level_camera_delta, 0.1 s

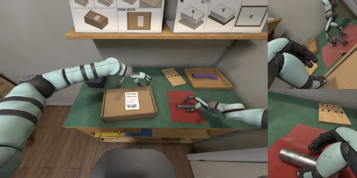R 331 510 267, -62 78 2, 2 0 100, 43, tips 13 13 104, 17 66 105, 3 71 106. L 61 394 341, 39 92 2, -92 39 -3, 29, tips 12 -19 104, 18 -60 105, 3 -60 105. Base. Head 0 43. Camera 538, 0 79 62, 100 0 0

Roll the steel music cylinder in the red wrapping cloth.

R499489501498501488499t500499500i500501500m500496500 L500500500500500500501t500499500i500501500m500500500 B500500500 E499500
